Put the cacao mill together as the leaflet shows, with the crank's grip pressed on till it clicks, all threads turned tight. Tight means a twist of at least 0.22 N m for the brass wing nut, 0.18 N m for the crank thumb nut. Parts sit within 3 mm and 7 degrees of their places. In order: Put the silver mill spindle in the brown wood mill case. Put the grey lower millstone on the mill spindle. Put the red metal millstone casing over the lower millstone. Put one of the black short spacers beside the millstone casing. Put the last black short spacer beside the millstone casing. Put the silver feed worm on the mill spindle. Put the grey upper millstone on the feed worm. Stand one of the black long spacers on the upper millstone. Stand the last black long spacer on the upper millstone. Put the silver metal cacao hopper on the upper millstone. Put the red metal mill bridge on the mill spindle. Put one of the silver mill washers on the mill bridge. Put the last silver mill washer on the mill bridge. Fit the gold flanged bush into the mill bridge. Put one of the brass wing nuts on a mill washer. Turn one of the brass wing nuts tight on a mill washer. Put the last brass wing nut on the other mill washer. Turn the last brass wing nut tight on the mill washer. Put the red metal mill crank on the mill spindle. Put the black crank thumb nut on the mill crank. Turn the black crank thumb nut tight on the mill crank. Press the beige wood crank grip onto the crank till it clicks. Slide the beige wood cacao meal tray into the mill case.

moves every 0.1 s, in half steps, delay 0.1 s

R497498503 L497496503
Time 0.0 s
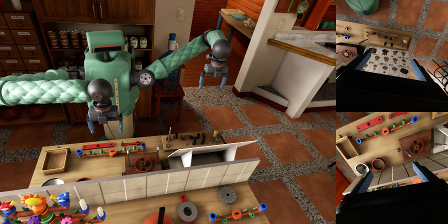C540 R444660401500600500599500512110e320624414 L569640473500600500599500512110e582614596

R497494503
R498490501e509498495 L499490503e505494488
R498484501e509490495 L499482503e505486488
R499476503e507482496 L496476501e505478488
R497470503e507476496 L496470501e505472490
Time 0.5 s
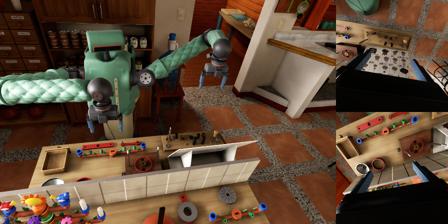C540 R444658401500600500599500512110e320622414 L569638473500600500599500512110e582611596

R497464503e507470496 L497464503e505466490
R496458501e507464496 L497456503e505460490
R496452501e509460495 L497450503e505456488
R499444503e510456497 L499444503e505452488
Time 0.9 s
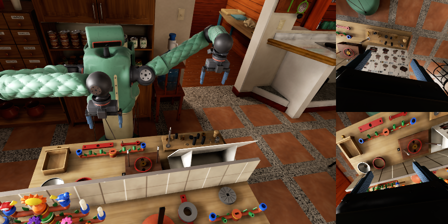C540 R444650401500600500599500512110e319614414 L569631473500600500599500512110e582603596

R499442503e510456497 L499442503e502450487
R499446503e510458497 L497446503e502454487
R496454501e509464495 L496454501e505458488
R496456501e509464495 L496456501e505458488
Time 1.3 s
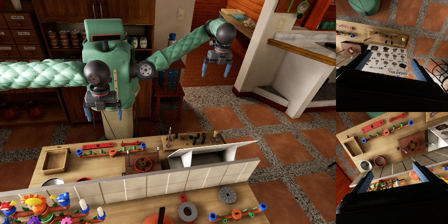C540 R444639401500600500599500512110e320604414 L569620474500600500599500512110e582594596

R497458503e509462495 L497456503e505458488
R497456503e509462495 L497454503e505458488
R497456503e509462495 L497456503e505458488
R499458503e509464495 L497458503e505460488
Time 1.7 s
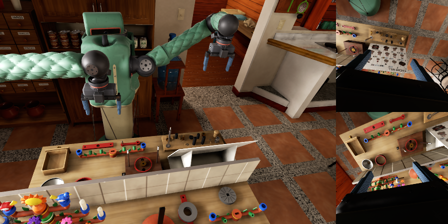C540 R444631401500600500599500512110e320596414 L569611473500600500599500512110e582585596

R499458503e509464495 L497458503e505460488
R496454501e509464495 L499454503e505458488
R496454501e509462495 L499452503e505456488
R497458503e509462495 L497456503e506458487
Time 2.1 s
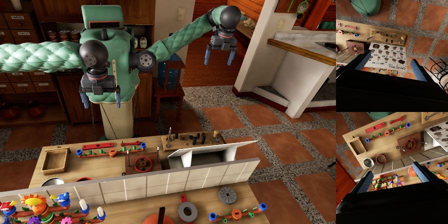C540 R444622401500600500599500512110e320587414 L569603473500600500599500512110e582576596

R497454503e509458495 L496452501e506456487
R497452503e509460495 L496452501e506454487
R497450503e509460495 L497450503e505454488
R499452503e509458495 L497452503e505454488
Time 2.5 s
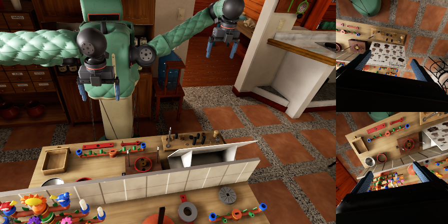C540 R444613401500600500599500512110e320578414 L569594473500600500599500512110e582567596

R498452501e510458497 L497450503e505454488
R496452501e510460497 L497452503e505456488
R497458503e509466495 L497458503e506460487
R497456503e509462495 L497456503e506458487
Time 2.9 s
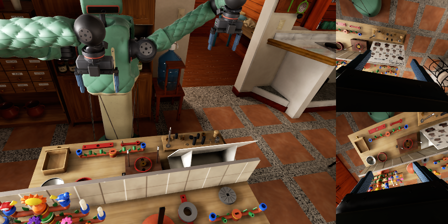C540 R444604401500600500599500512110e320569414 L569584473500600500599500512110e582558596

R497456503e509462495 L497454503e506456487
R497452503e509460495 L497452503e505454488
R497450503e511460494 L497450503e504454486
R497452503e511460496 L497452503e504456486
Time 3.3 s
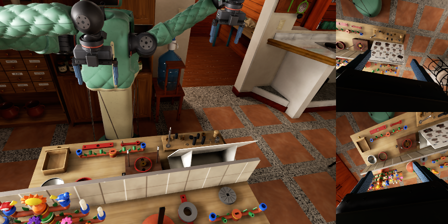C540 R444595401500600500599500512110e319559414 L569575473500600500599500512110e582549596

R497458503e509464495 L497456503e506458486
R496458501e511464494 L497458503e506458486
R498454501e511460494 L496454501e506456486
R497454503e511460496 L496452501e506456486
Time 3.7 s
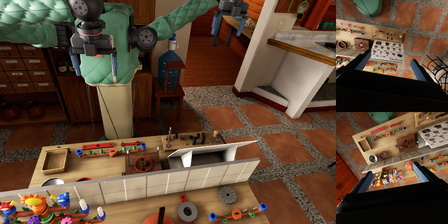C540 R444586401500600500599500512110e319551414 L569567473500600500599500512110e582540596

R497456503e509462495 L497454503e506458486
R497454503e509462495 L497454503e505456488
R497452503e511462494 L497454503e505456488
R497454503e511462494 L497454503e506456486
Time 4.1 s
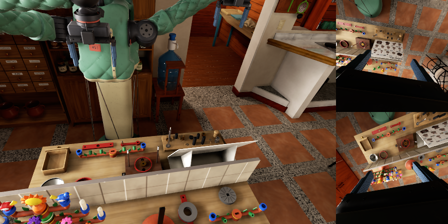C540 R444577401500600500599500512110e319542414 L569558473500600500599500512110e582531596

R496456501e511462494 L497454503e506456486
R496454501e511460494 L497452503e506454486
R497454503e511460494 L495454504e506456486
R497454503e511460494 L495454504e506456487
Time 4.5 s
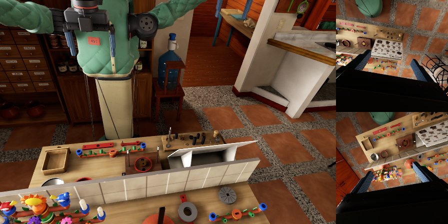C540 R444568401500600500599500512110e319533414 L569549473500600500599500512110e582522596

R497462503e511462494 L497460503e506458487
R497468503e508470493 L497468503e506464487
R497476503e511480494 L497476503e506474486
R497482503e511488494 L497482503e506484486
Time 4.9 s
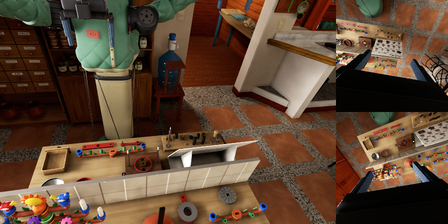C540 R444561401500600500599500512110e319525414 L569542473500600500599500512110e582515596

R497490503
L496492501
hold
L497494503
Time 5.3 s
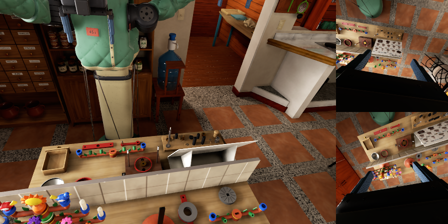C540 R444560401500600500599500512110e319525414 L569540473500600500599500512110e582514596

hold
hold
B500502500
B501508502
R499496503 B502515503
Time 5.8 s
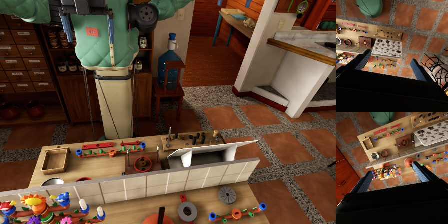C540 R444560401500600500599500512110e321524414 L569540473500600500599500512110e583514597

B502523505
B503530507
B504536508
B504541509
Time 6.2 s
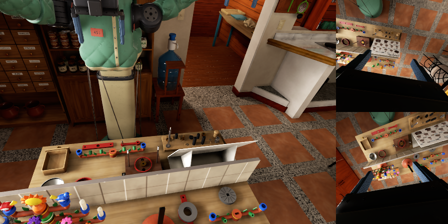C540 R457560402500600500599500513110e336524412 L581540476500600500599500513110e594515600

B504544510
B504547510
B504548510
B504546510
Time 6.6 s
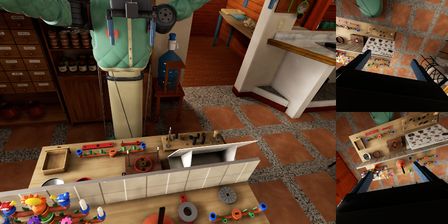C540 R480560404500600500599500516110e358524411 L602540481500600500599500516110e612514606

B504544511
B504540509
B504535508
B503530507
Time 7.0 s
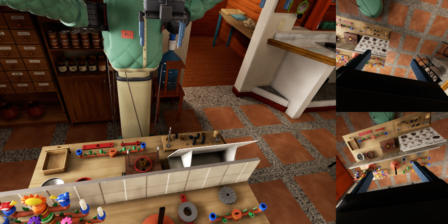C540 R502560407500600500598500519110e378525410 L622540487500600500598500519110e627514611

B502522505
B501514503
hold
hold
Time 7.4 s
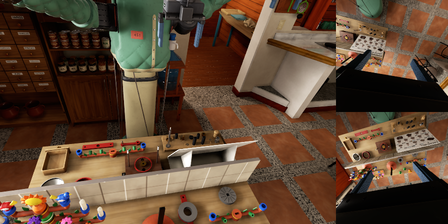C540 R512560408500600500598500520110e385525410 L631541490500600500598500520110e633513614

hold
hold
hold
hold
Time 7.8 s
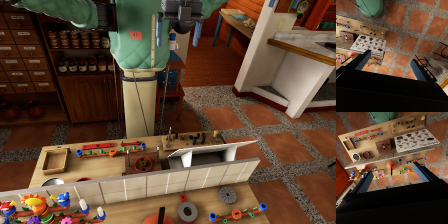C540 R510560408500600500598500520110e386524410 L629540490500600500598500520110e633514614

hold
hold
hold
hold
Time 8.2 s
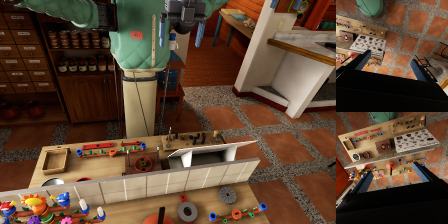C540 R513560408499600500598500520110e386524410 L631541490500600500598500520110e633514614

hold
L500528500
L508562498
R503498503 L513590496
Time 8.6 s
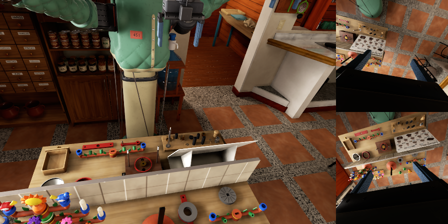C540 R511560408500600500598500520110e386524410 L630544490500600500598500520110e635517614

L513602496
L509608495e522532489
L504604494e520526485
L504604492e522526483
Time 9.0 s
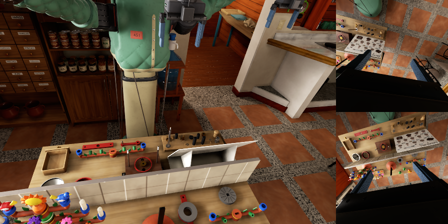C540 R513560408500600500598500520110e386525410 L634566488499600500598500520110e638524615

L504606492
L508610493
L511606494
L513608494
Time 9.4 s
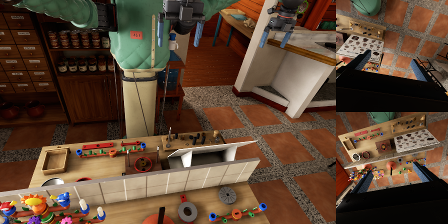C540 R511560408500600500598500520110e386525410 L635589486500600500598500520110e641528613

L511606494
L509606495
L508604493
L506606494
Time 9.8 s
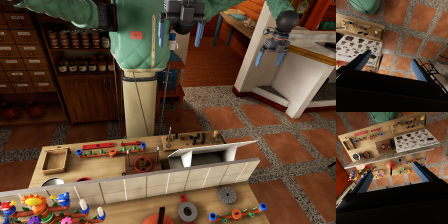C540 R512560408500600500598500520110e386525410 L639612485499600500598500520110e645532608

L508606493
L508606493
L506608494
L486610488499502498500
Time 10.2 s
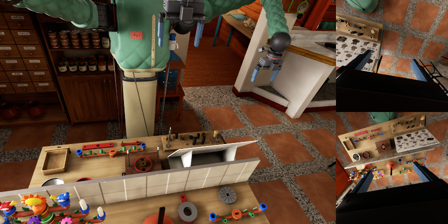C540 R512560408500600500598500520110e386525410 L641635483500600500598500520110e650538601

L462616481499504498460
L440622475499504498460
L428614473497506499460
L407598471498508501460
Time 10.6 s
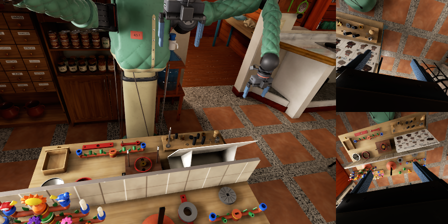C540 R512560408500600500598500520110e386525410 L633660478500600500598500518092e658554589

L387576469500508500460
L379544469500508500474
L371526470500508500500
L371516470499508498500
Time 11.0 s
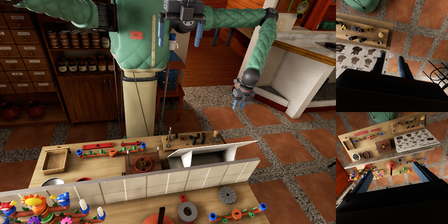C540 R512560408500600500598500520110e386524410 L610675471500600500599500512036e662579577

L371516470500508500500e498642416
L370514468498510501500e488644411
L370514468500510500500e480644404
L373518471500508500500e466644402
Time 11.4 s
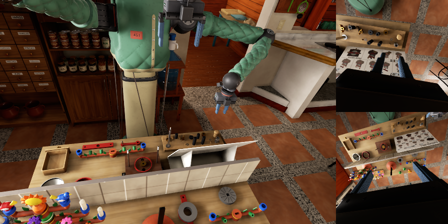C540 R512560408500600500598500520110e386524410 L584678465500600500600500505036e660608559

L373516471500508500500e456636396
L373514471500510500500e446630391
L371514470500510500500e437622388
L373516469500508500500e429610388
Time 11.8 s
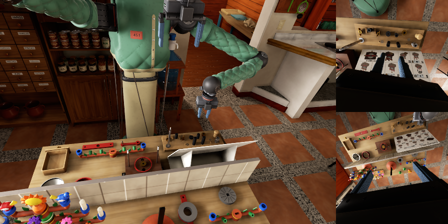C540 R512560408500600500598500520110e386524410 L558682458500600500600500499036e650635538

L371518470500508500500
L375520471500508500500
L386522473498508501500
L412524480498506501500
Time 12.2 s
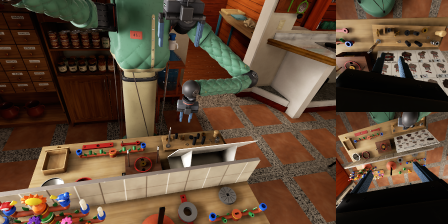C540 R512560408500600500598500520110e387524410 L532687451500600500600500493036e633654517

L438522488500504500500
L456518493500504500500
L467514496
L480510498
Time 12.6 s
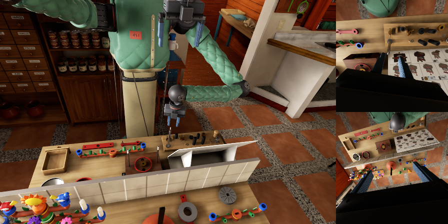C540 R512560408500600500598500520110e387524410 L520692448500600500600500490036e625661510

L491508499
L498504501
hold
hold
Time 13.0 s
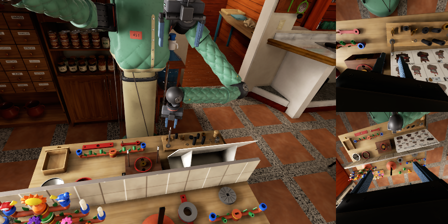C540 R512560408500600500598500520110e387524410 L518693448500600500599500490036e624662510

hold
hold
hold
L497496503
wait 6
L499524503
L501550504
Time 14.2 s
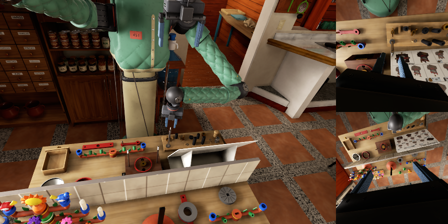C540 R512560408500600500598500520110e387524410 L518693448500600500599500490036e624662511

L501568504
L499566503
L497554503
L497536503
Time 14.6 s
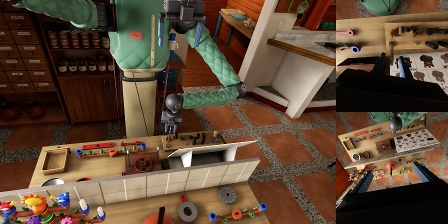C540 R512560408500600500598500520110e387524410 L519707448500600500599500490036e624665516

L498516501
L498502501
hold
L498496501500500500464
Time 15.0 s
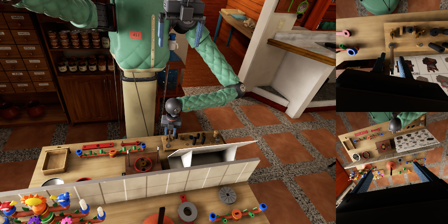C540 R512560408500600500598500520110e387524410 L519711448500600500599500490036e624666516

hold
hold
L497498503
hold
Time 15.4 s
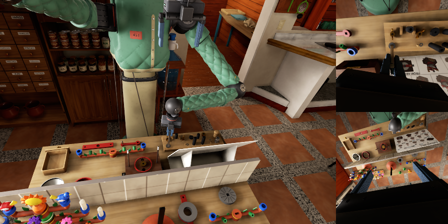C540 R512560408500600500598500520110e387524410 L519711448500600500599500490011e624666516

hold
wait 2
L499476503e503490484
L496454501
L491440492
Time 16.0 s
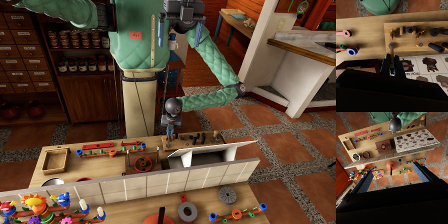C540 R512560408500600500598500520110e387524410 L519708449500600500599500490011e624664515

L482442483
L467438462
L450434442500498500500
L436440424
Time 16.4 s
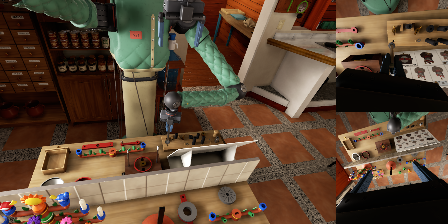C540 R512560408500600500598500520110e387524410 L514696443500600500599500490011e618664503

L428452414500496500500e434486387
L425466411e439468383
L426472408e436470392
L426482412498498501500e438462398
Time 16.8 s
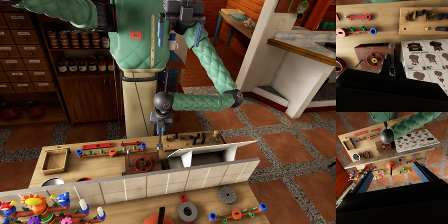C540 R512560408500600500598500520110e387524410 L500688425500600501600500492011e605661481

L426488414e451432392
L438490425498498501500e459432406
L457494444500498500500e462464441
L471498467500498500500e467492471
